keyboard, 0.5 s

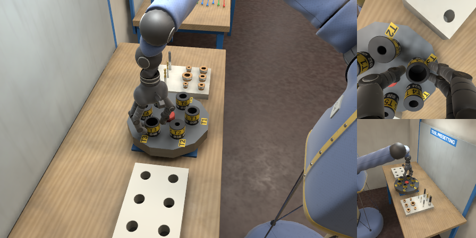R -90 693 697, -2 100 -1, -91 -2 -42, 53, tips 0 -38 176, 15 38 178, -15 38 178. Base. Camera 805, 0 70 72, 100 0 0

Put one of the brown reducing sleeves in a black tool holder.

> d1 r25 w3 z3 thumb 0 -2 1 index 0 0 -1 middle 0 -1 -1
